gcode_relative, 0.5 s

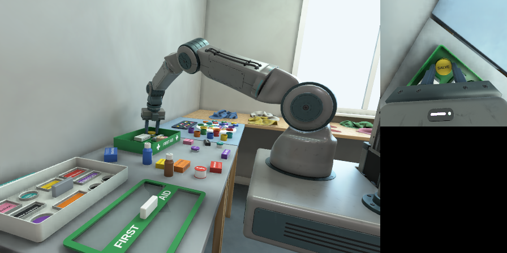R 699 -345 837, 16 -17 -97, -72 -69 0, 41. Base. Camera 155 599 1097, 33 -92 -20, -94 -35 6

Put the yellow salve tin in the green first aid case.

G91 G1 X-0.2 Y0.4 Z-7.1 A0.0 B0.0 C0.0 S39.1
